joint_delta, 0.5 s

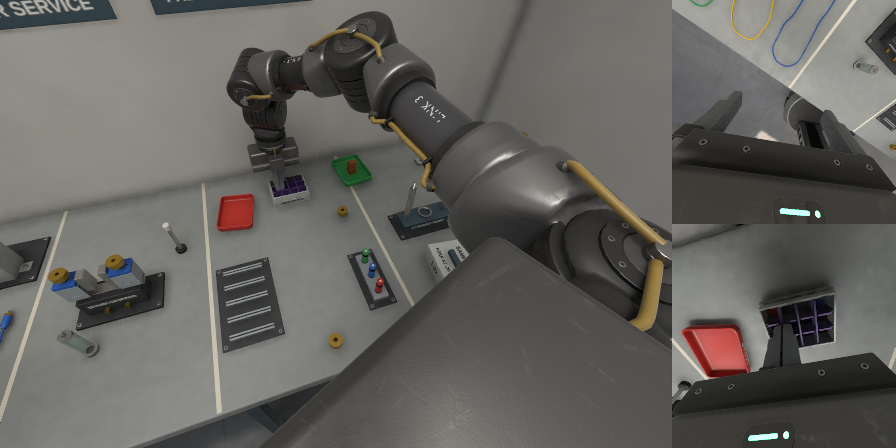R joints 95 22 -121 56 -68 20 -32, 655 -315 42, 0 0 -100, -36 -93 0, 1. L joints -39 135 41 112 -69 28 147, 471 388 243, 0 0 -100, 0 -100 0, 110. Torso joints 691. Base. Head -40 50. Camera 109 -49 582, 49 -41 -76, -64 -77 0

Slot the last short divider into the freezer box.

R503500500500498502500517 B500500500
